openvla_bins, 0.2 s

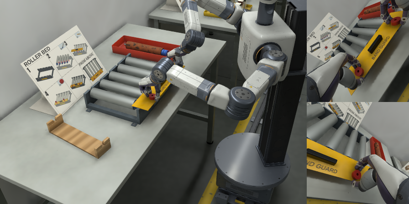R 107 -160 1730, 5 80 60, -76 -36 54, 37, tips 14 20 125, 24 72 126, 6 73 125, -10 40 63, -22 40 55. L -3 -26 1562, 6 80 60, 63 43 -64, 35, tips 16 -22 124, 24 -72 126, 6 -72 125, -10 -40 59, -22 -40 54. Base. Camera 1032, -5 -79 -60

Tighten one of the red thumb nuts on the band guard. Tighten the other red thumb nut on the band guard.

128 128 128 125 72 86 96 128 128 128 128 128 128 128 128 128 128 128 129 128 128 129 128 128 128 124 71 85 94 128 128 128 128 128 128 128 128 128 128 128 131 128 128 129 128 128 128
